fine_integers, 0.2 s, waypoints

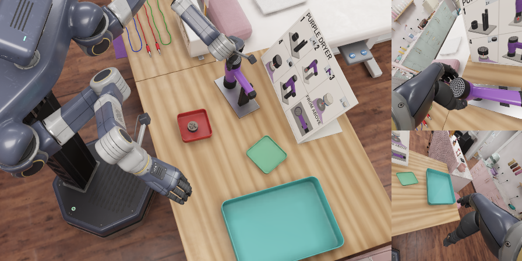R 474 -136 390, 0 0 -100, 100 0 0, 96, tips 15 -12 123, 21 106 124, 4 106 125, -13 107 122, -28 104 102. L 498 445 187, 1 0 -100, -11 -99 0, 66, tips 15 -6 125, 21 -87 125, 4 -87 125, -12 -87 121, -27 -88 109. Base. Camera 643 -412 1450, -13 39 -91, 94 34 1
47377,-13614,39009,-22218,-22208,53,9600,1493,-1202,12307,2112,10564,12424,394,10632,12533,-1255,10667,12163,-2815,10435,10223,49840,44525,18660,31335,-1692,112,6633,1491,-570,12453,2109,-8702,12535,393,-8704,12518,-1227,-8729,12122,-2671,-8816,10946,0,0,0

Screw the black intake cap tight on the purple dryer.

47351,-13577,39041,-22212,-22211,30,9600,1492,-1200,12307,2112,10562,12425,393,10631,12533,-1256,10666,12164,-2815,10434,10224,49719,44544,18650,30899,5397,-40,6640,1500,-663,12455,2107,-8690,12531,393,-8721,12520,-1227,-8724,12123,-2714,-8956,10928,2,-9,-2
